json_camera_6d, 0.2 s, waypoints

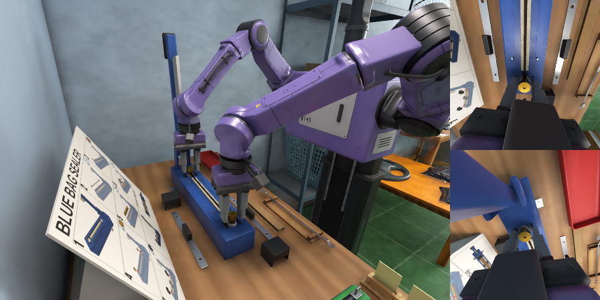R -116 57 759, -3 93 37, 94 -10 32, 32. L 18 151 539, -3 93 38, 94 -10 32, 32. Base. Camera 1231, 3 -93 -37
{"right": {"position": [-0.116, 0.057, 0.759], "rotation": [-0.334, -0.361, 0.871, 0.942, -0.099, 0.321], "gripper": 0.032}, "left": {"position": [0.018, 0.151, 0.539], "rotation": [-0.334, -0.364, 0.869, 0.942, -0.100, 0.320], "gripper": 0.032}, "base": [0.000, 0.000, 0.000]}

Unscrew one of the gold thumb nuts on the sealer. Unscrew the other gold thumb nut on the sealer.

{"right": {"position": [-0.116, 0.057, 0.759], "rotation": [0.507, -0.306, 0.806, 0.862, 0.210, -0.462], "gripper": 0.032}, "left": {"position": [0.018, 0.151, 0.539], "rotation": [0.506, -0.307, 0.806, 0.862, 0.212, -0.460], "gripper": 0.032}, "base": [0.000, 0.000, 0.000]}
